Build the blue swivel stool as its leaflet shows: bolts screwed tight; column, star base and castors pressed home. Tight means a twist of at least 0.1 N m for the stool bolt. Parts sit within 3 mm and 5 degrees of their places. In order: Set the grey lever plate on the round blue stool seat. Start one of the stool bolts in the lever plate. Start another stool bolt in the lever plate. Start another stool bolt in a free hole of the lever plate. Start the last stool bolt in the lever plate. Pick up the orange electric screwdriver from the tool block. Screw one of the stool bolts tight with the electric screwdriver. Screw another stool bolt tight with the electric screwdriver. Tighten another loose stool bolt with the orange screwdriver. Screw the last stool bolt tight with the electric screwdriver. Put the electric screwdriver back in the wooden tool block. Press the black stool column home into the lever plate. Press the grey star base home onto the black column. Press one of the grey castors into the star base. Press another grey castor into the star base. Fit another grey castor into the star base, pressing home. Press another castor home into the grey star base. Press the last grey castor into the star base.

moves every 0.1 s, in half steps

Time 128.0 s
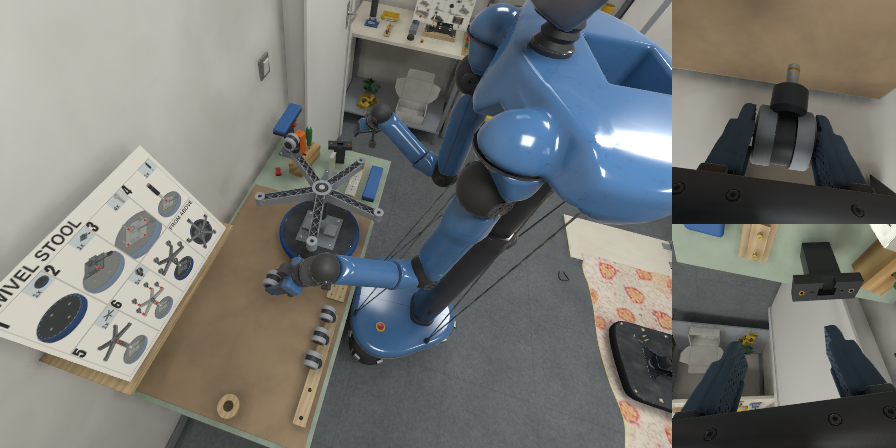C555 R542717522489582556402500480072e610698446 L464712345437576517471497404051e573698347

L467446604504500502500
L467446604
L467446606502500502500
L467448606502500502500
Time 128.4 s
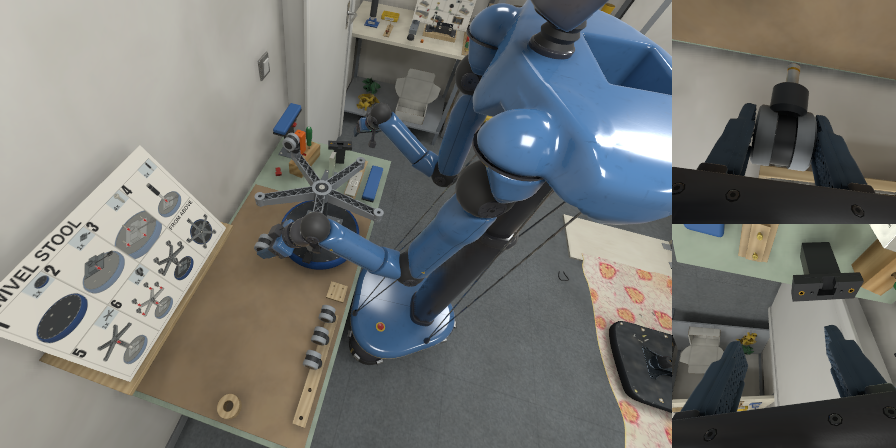C555 R542717522489582556402500480072e610698446 L456700368437575518471499404051e562697349

L467450606502498504500
L467450606
L467452606502498502500
L467456608502496502500
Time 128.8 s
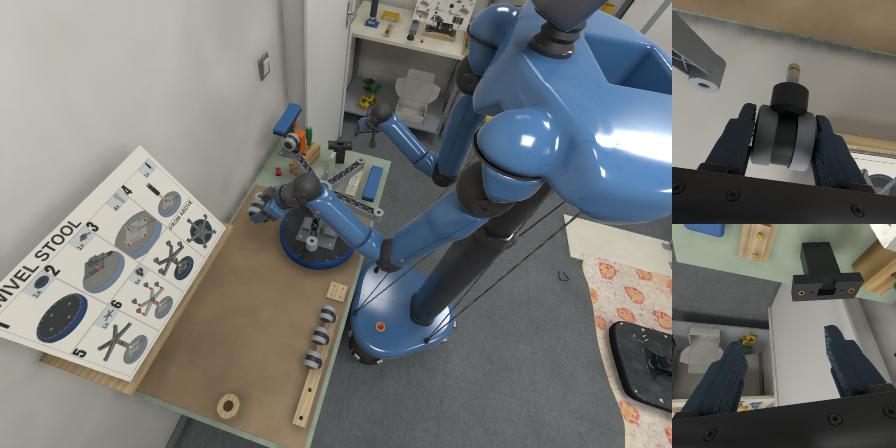C555 R542717522489582556402500480072e610698446 L449690392435574518473499404051e548693359

L467462608502496504500
L471478596502494504500
L478498575502494502500
L488514545
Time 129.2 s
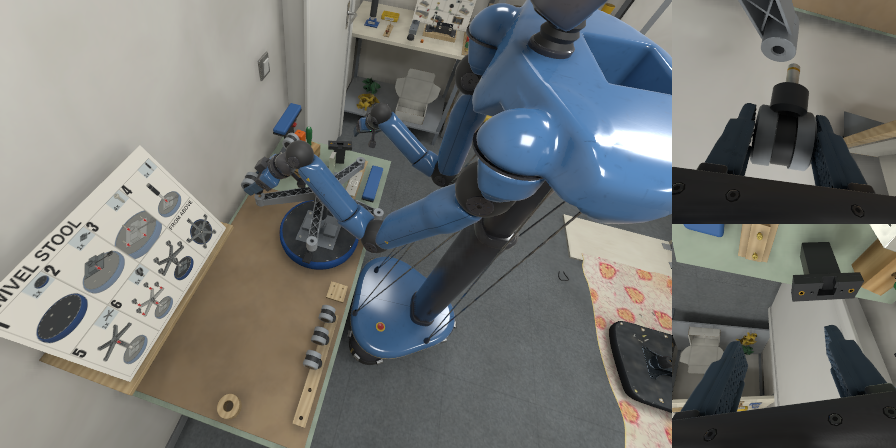C555 R542718522489582556402500480072e610698446 L442685413433573515477500403051e539687370

L495520516502500502500
L500516502
hold
hold
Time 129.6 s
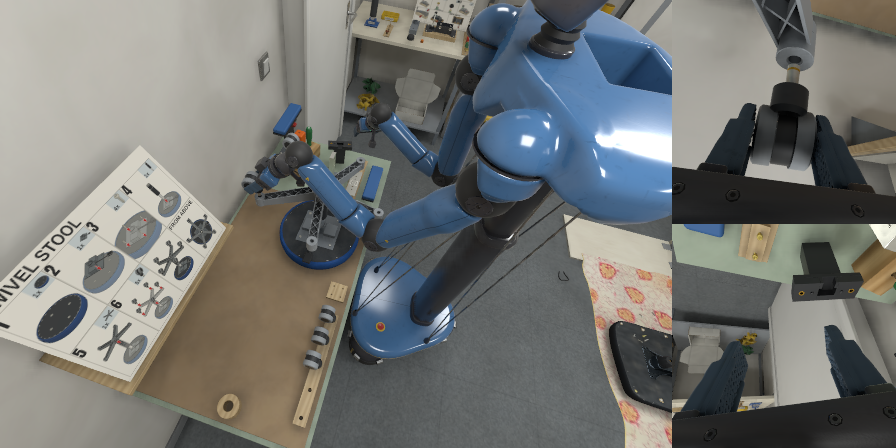C555 R542717522489582556402500480072e610698446 L442689415432572516477500403051e540687370

hold
L500502500500498502500
L500506500
L500508500500500502500
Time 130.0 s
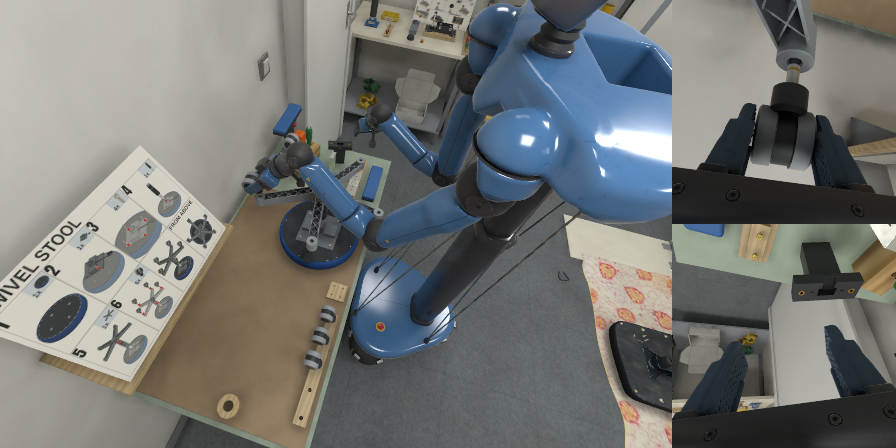C555 R542717522489582556402500480072e610698446 L442689415432571515478500402051e541688370

L500510498
L502512498
L502510500
L500508500
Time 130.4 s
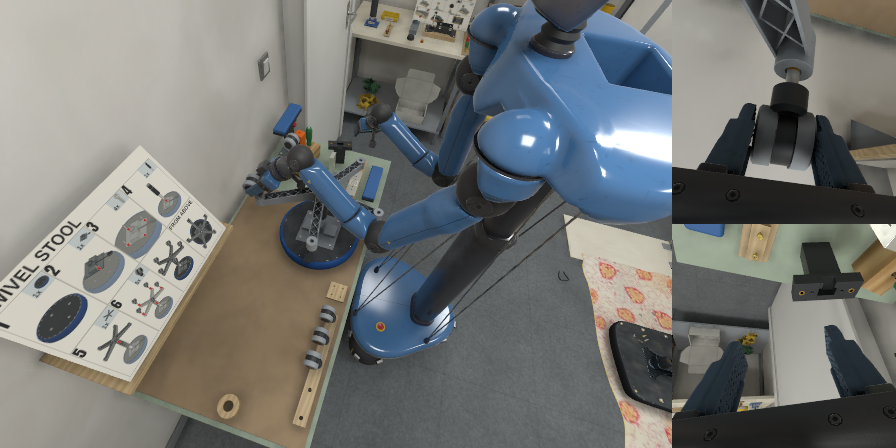C555 R542717522489582556402500480072e610698446 L442692415431571516478500402051e542688369

hold
L500500500
hold
L500500500
L500508500
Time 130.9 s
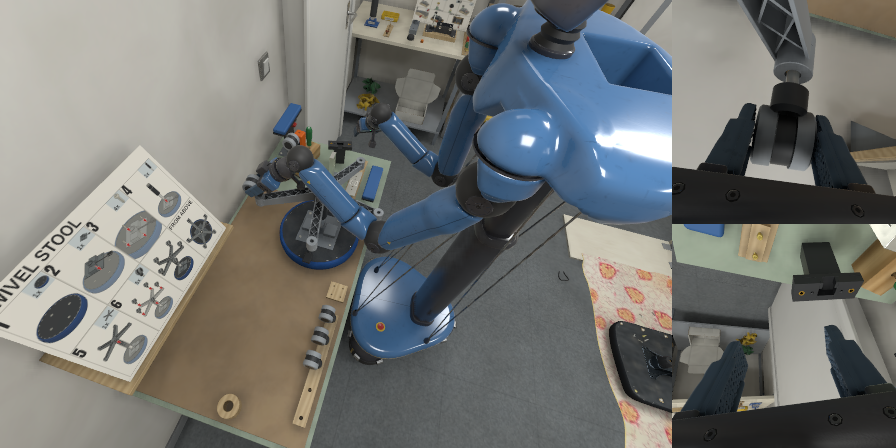C555 R542717522489582556402500480072e610698446 L442692415431571516478500402051e542688369

L500518500
L500524500
L498522500
L498526500500500496500
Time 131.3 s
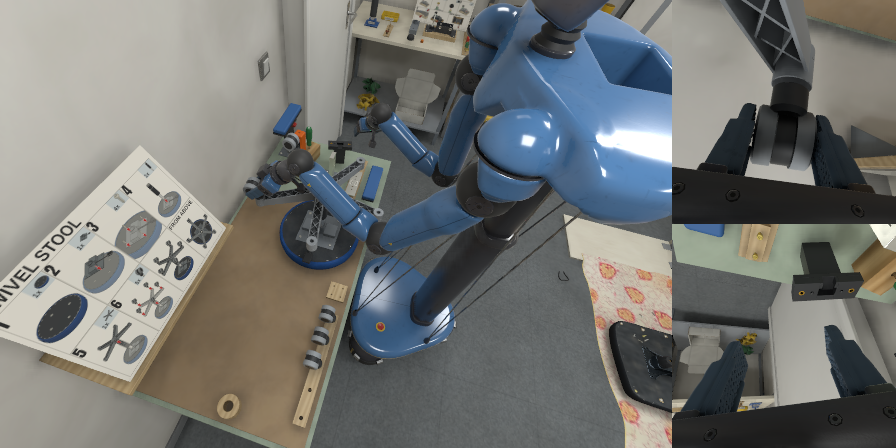C555 R542717522488582556402500480072e610698446 L442695415431571516478500402051e543689369

L498536500
L498546500498500494500
L496552500
L498552500498500492500
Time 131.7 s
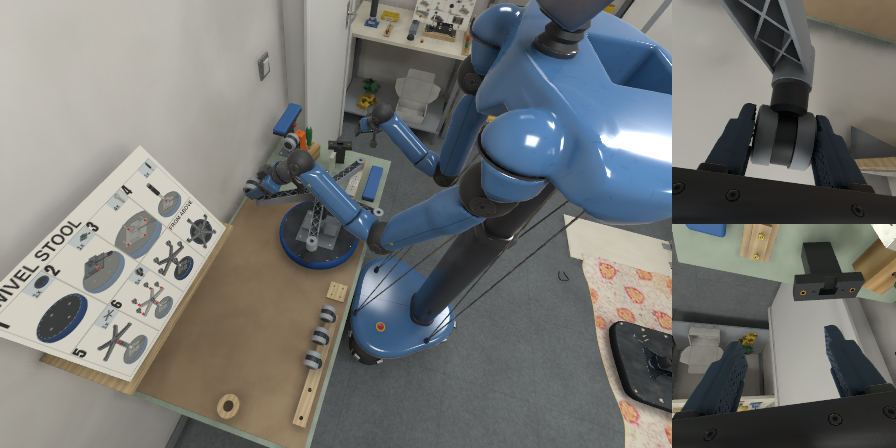C555 R543717522488582556402500480072e610698446 L442695415431571516478500402051e543689369

hold
L498538500500500494500
L500524498500500498500
L500514500
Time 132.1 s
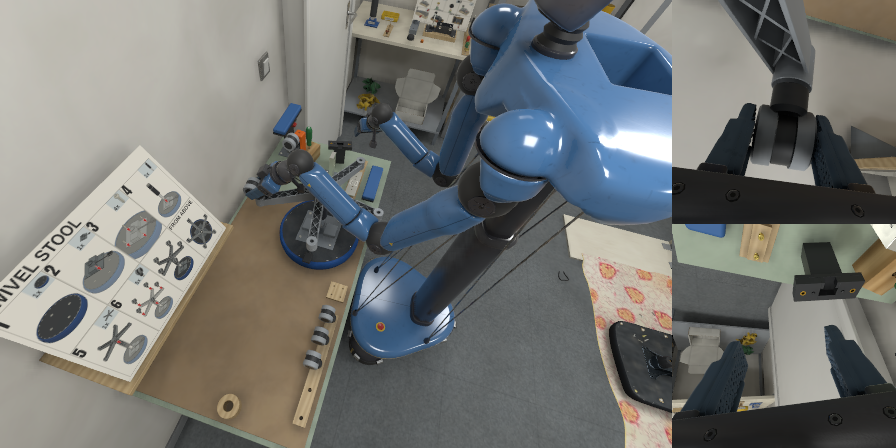C555 R543717522488582556402500480072e610698446 L442695415431571516478501402051e543689369

L500504500500500500500
L500496500
L500492500
hold
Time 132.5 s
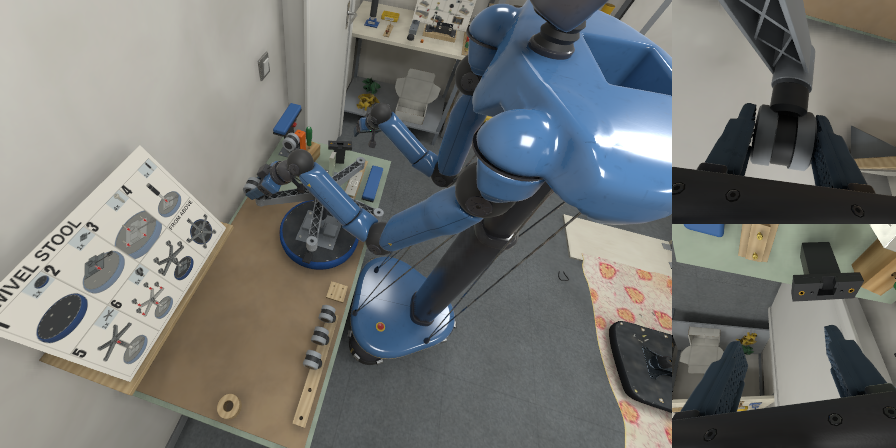C555 R542717522489582556402500480072e610698446 L442695415431571516478500402051e543689369

hold
hold
L500496500
L500498500500500500517
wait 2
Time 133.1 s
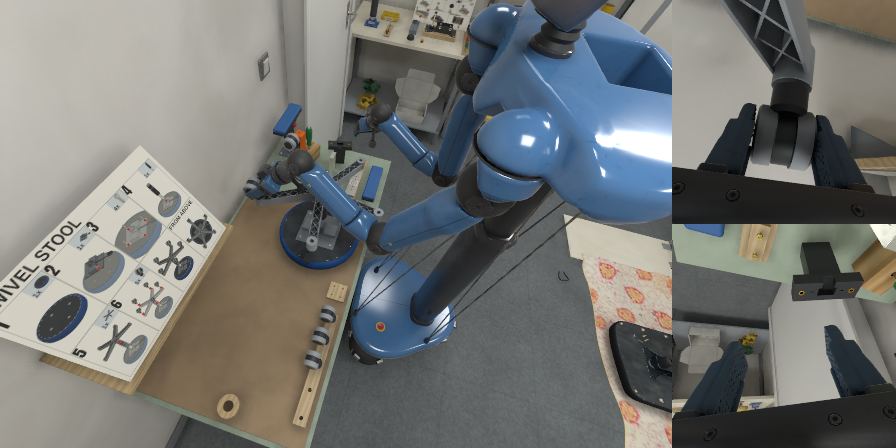C555 R542717522489582556402500480072e610698446 L442695415431571516478500402051e543689369

hold
hold
hold
L504498498
L514480495
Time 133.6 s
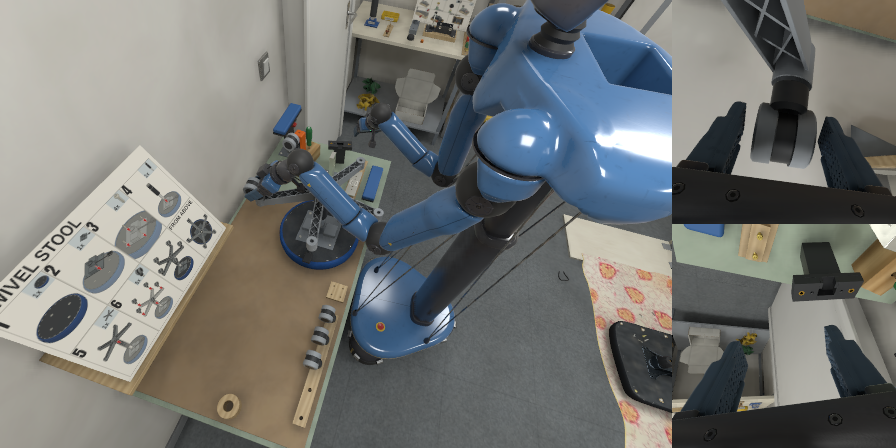C555 R542717522489582556402500480072e610698446 L442695415431571516478500402068e543689369

L526460493
L535448486502504500500
L543448476504506498500
L543472442504510496500
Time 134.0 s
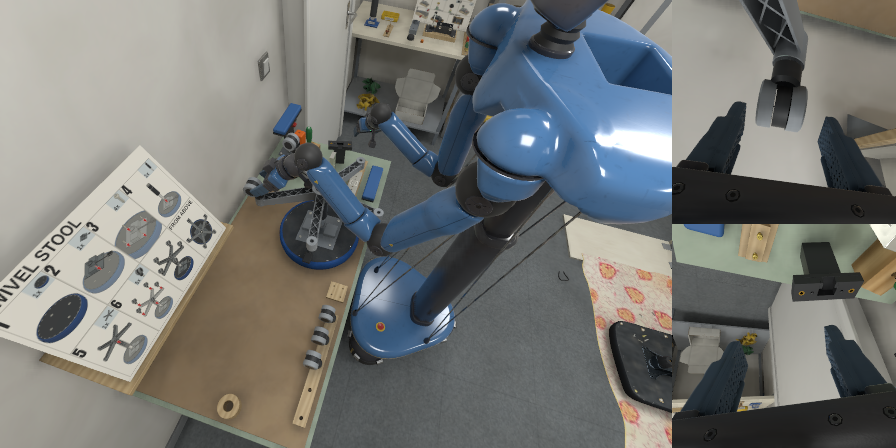C555 R542717522489582556402500480072e610698446 L449685412432571519476502403068e544690367

L540500410504514496500
L527532393502512494500
L511552391498508494500
L501564394498506496500
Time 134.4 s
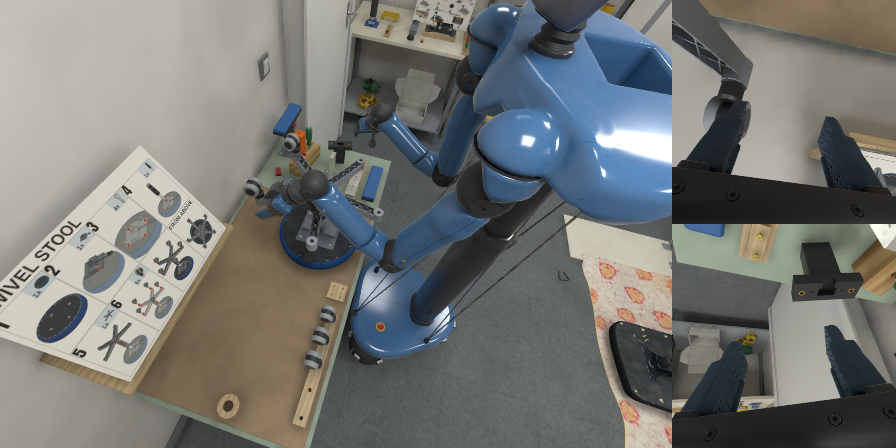C555 R542717522489582556402500480072e610698446 L455690390436573525468504405068e553695356

L497568398498504496500
L495572400496502496500
L495574400
L493574400498498498500
